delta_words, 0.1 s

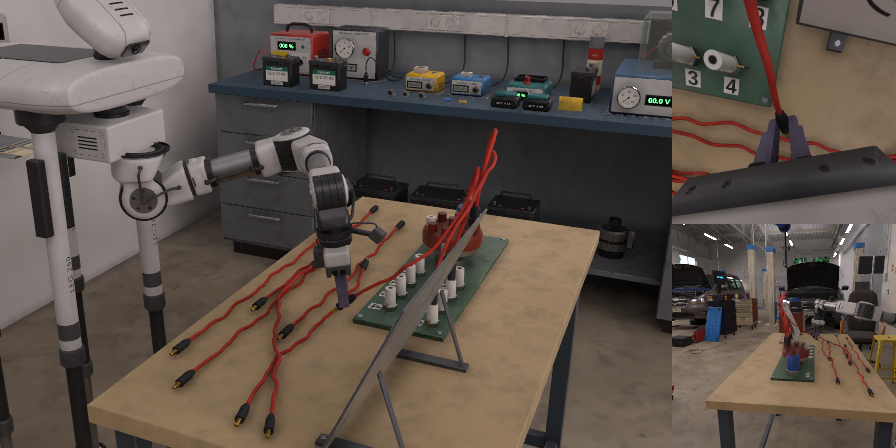R 17 681 1390, 13 99 0, 0 0 -100, 14. Base. Camera 1566, 0 35 94, 100 0 0

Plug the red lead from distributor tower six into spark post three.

R right 17 up 9 away 26 tipnear 1 cw 2 tipright 10 close 14 B500500500
